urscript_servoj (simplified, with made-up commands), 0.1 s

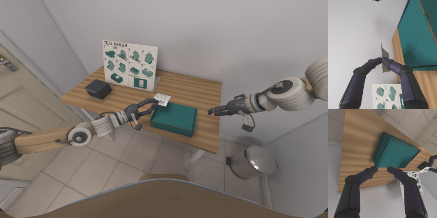R joints 104 62 -103 133 -56 -8 67, 375 -224 1040, 36 40 -85, -12 92 38, 21, tips 0 -19 146, 0 19 147. L joints 48 45 -89 112 18 -6 52, 433 37 1042, 55 -83 -8, -5 7 -100, 0, tips 0 6 145, 0 -6 146. Torso joints 570. Base. Head 0 52. Camera 92 -2 1433, 62 0 -79, 0 -100 0
right: servoj([1.8200, 1.0788, -1.7927, 2.3297, -0.9695, -0.1481, 1.1730])
right: rq_move(213)
right: set_thumb([0.000, -0.019, 0.146])
right: set_index([0.000, 0.019, 0.147])
left: servoj([0.8359, 0.7870, -1.5552, 1.9605, 0.3066, -0.1087, 0.9061])
left: rq_move(255)
left: set_thumb([0.000, 0.006, 0.145])
left: set_index([0.000, -0.006, 0.146])
set_torso([0.570])
set_base([0.000, 0.000, 0.0000])
set_head([0.0003, 0.9016])

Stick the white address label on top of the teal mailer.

right: servoj([1.8202, 1.0800, -1.7927, 2.3299, -0.9696, -0.1479, 1.1721])
left: set_thumb([0.000, -0.003, 0.141])
left: set_index([0.000, 0.008, 0.139])
set_base([-0.011, -0.038, 0.0000])
